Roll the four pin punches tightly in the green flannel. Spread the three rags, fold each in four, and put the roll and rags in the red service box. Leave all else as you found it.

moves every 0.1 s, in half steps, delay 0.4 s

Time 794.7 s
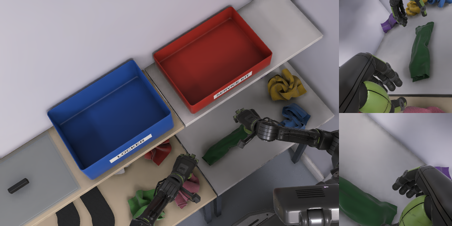C567 R531963418498600503446496584062t515508624i521585625m504585625r487586622l473588609e618940388 L479960377512597523456526414018t515470625i521437625m504436625r487437622l472434609e436875291

hold
hold
R506504506498496499500t500504500i500498500m500499500r500497500l500497500
R512508511497492498500t501516499i500492500m500496500
R517514519494488494500t501507500i500496500m500498500
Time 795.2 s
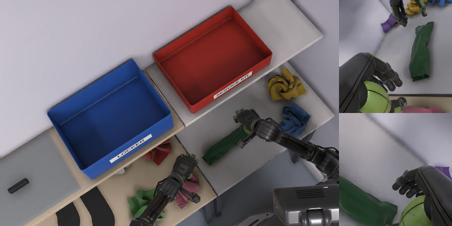C567 R531963418498600503446497584062t515508624i521585625m504585625r487586622l473588609e610950376 L479960377512597523456526414018t515470625i521437625m504436625r487437622l472434609e436875291

R521520523492484493500t501519497i500489499m500493499
R519518520493486496500t500493500i500502500m500499500
R515512513495490497500
R508504507
R503500502500498500500
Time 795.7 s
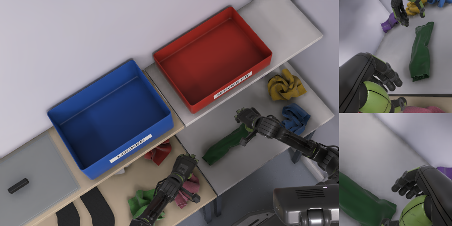C567 R533965421500600500441500581048t515518624i521580625m504583625r487583622l473585609e613949377 L479960377512597523456526414018t515470625i521437625m504436625r487437622l472434609e436875291

hold
hold
hold
hold
R501500498 L516500504498496499500t500512500i500488500m500488500r500489500l500488500
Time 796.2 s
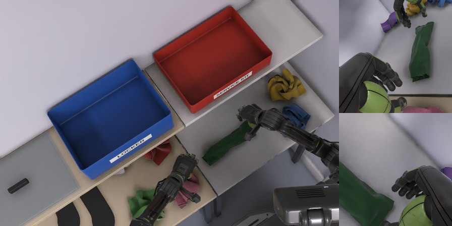C567 R536968424503600496435505576055t515512624i521581625m504582625r487583622l473585609e616947380 L479960377512597523456526414018t515470625i521437625m504436625r487437622l472434609e436875291

R501502498 L516500509496488500500t500514500i500486500m500486500l500487500
R501504498 L507500508495476502500r500489500l500488500
R501504498 L510498515494470503500r500493500
R501504498 L514498519492468502500
R501506498 L520496522493468501500t500501500
R503506499 L521498521493468501500
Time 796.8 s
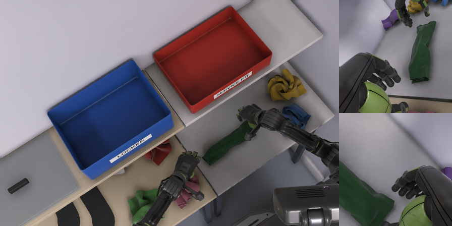C567 R536969424503600496435505576055t515512624i521582625m504582625r487583622l473585609e616947379 L481960379510597521461524411040t515480625i521425625m504425625r487427622l472423609e436884287

R503504499 L522500519492470502500
R501504498 L522500519492470502500
R501506498 L520500518493470501500
R501506498 L520500518493470501500
R500504500 L520504518493470501500
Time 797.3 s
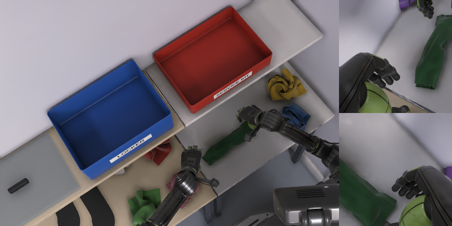C567 R536971424503600496435505575055t515512624i521582625m504582625r487583622l473585609e616947379 L485960384504599515489516402046t515484625i521423625m504422625r487422622l472420609e438898290

R500504500 L521510521490470501500
R501504498 L521516521488470500500
R501506498 L522524519488474498500
R501506498 L520528518490476497500
R501504498 L516526516492480498500
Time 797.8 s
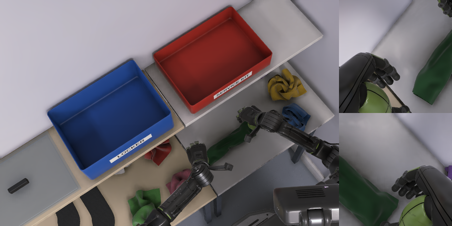C567 R536973424503600496435505576055t515512624i521582625m504582625r487583622l473585609e616948378 L490962389500600508518508402047t515484625i521423625m504422625r487422622l472420609e443905302

R501504498 L513524510494486499500
R501504498 L507520504497492498500
R499504497 L502518501
R499504497 L500516500
R502506497 L501514498500500500500
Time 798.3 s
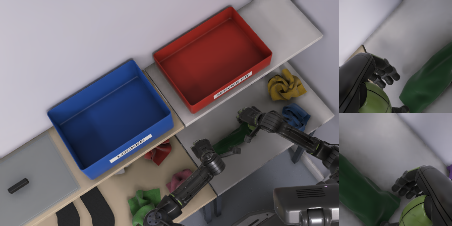C567 R536975424503600496435505576055t515512624i521582625m504582625r487583622l473585609e617948377 L495969394501600498540498408047t515484625i521423625m504422625r487422622l472420609e451911315

R501506498 L501514498
R501504498501500498500 L501514498
R499502497 L501512498
R499502497 L499508497
hold
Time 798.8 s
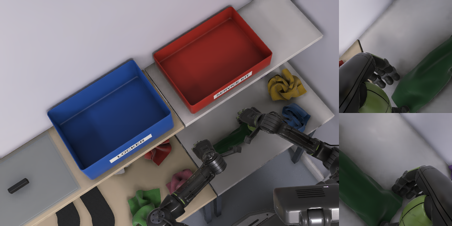C567 R536977424503600496435505576055t515512624i521582625m504582625r487583622l473585609e617949377 L495974395502600497542496409047t515484625i521423625m504422625r487422622l472420609e454914316

R501498498
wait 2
Rt500506500i500495500m500495500r500495500l500495500 Lt500494500i500505500m500505500r500505500l500504500
L501500498
Ri500495500r500495500l500495500 Li500505500m500505500r500505500l500504500
Rt500504500i500495500m500495500r500495500l500495500 Lt500495500i500505500m500505500r500506500l500504500
Rt500504500i500495500m500495500r500495500l500495500 Lt500496500i500505500m500505500l500505500
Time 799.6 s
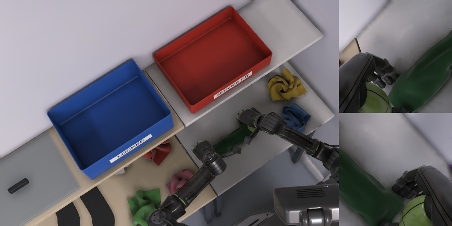C567 R536978424504600496435505576055t515512624i521582625m504582625r487583622l473585609e617949376 L495977395502600497542496409046t515484625i521423625m504422625r487422622l472420609e455916316

Ri500495500r500495500l500495500 Lt500495500i500505500m500505500r500506500
Rt499503500i500495500m500495500r500495500l500495500 Lt500495500i500505500m500505500r500506500l501505500
Rt499503500i500495500m500495500r500495500l500495500 Lt500495500i500505500m500505500r500506500l501505500
Rt500503500i500495500r500495500l500495500 Lt500495500i500505500m500505500r500506500l500505500
Rt500504500i500495500m500495500r500495500l500495500 Lt500495500i500505500m500505500r500506500l500505500
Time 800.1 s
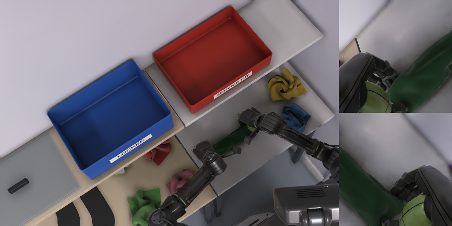C567 R536978424504600496435505576040t516519624i521574625m504574625r487575622l473577609e617949376 L495977395502600497542496409031t515476625i521430625m504430625r487430622l472427609e455916316

Rt500504500i500495500m500495500r500495500l500495500 Lt500495500i500505500m500505500r500506500l500505500
Rt500504500i500495500m500495500r500495500l500495500 Lt500495500i500505500m500505500r500506500l500506500
Rt500504500i500495500m500495500r500495500l500495500 Lt500494500i500505500m500505500r500506500l500506500
Rt500504500i500495500m500495500r500495500l500495500 Lt500494500i500506500m500505500r500506500l500506500
Rt500504500i500495500m500495500r500495500l500495500 Lt500493500i500506500m500505500r500506500l500506500
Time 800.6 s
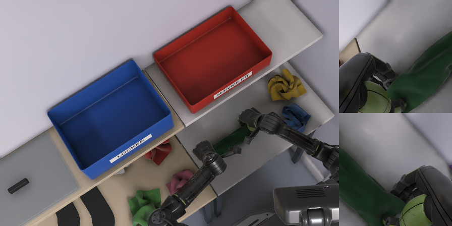C567 R536978424504600496435505576030t515522624i521567625m504568625r487568622l473570609e617949376 L495977395502600497542496409018t515470625i521437625m504437625r487438622l472433609e455916316

Rt500504500i500495500m500495500r500495500l500495500 Lt500492499i500507499m500506499r500506500l500506500
Rt500505500i500494500m500495500r500495500l500495500 Lt500490499i500508499m500507499r500505499l500506500
Rt500505500i500494500m500495500r500495500l500495500 Lt500495498i499508498m500507499l500506500
Rt500505500i500493499m500495500r500494500l500495500 Li499503499m500507499
Rt500506500i500492499m500495500r500494500l500495500 Lt501480493i498510496m500506497
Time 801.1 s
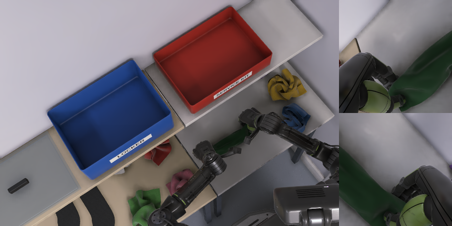C567 R536978424504600496435505576016t515528624i521559626m504559625r487560622l472561609e617949376 L495977395502600497542497409006t515465626i521444626m504444626r487448622l472443610e455916316

Rt500506500i500492498m500494500r500494500l500495500 Lt503466486i498517493m501508495
Rt500507499m500494499r500495500l500495500 Lt505456478i498523489m501511493
Rt500510497i499493498m501496498
Rt502525491i497486494m501493496
Rt504536483i497479490m501490494
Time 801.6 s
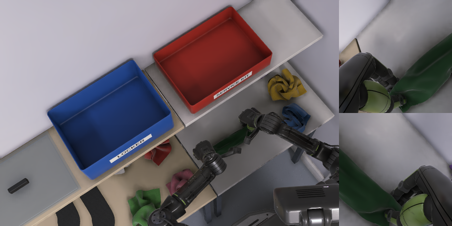C567 R536978424504600496435505576005t515533625i522553626m504553626r487552622l472553609e617949376 L495976395502600497542497409002t516465626i521447626m504448627r487453621l472451610e455916316

Rt505539481i497476489m501488494
hold
hold
Rt505538480i497476488
hold
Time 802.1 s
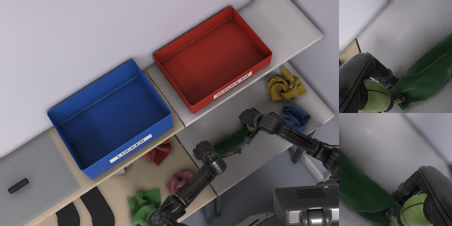C567 R536978424504600496435505576001t514536625i520553626m503550626r487547622l472549609e617949376 L495976395502600497542497409000t517461625i521446627m504447627r487453621l472451610e455916316

hold
hold
hold
hold
hold
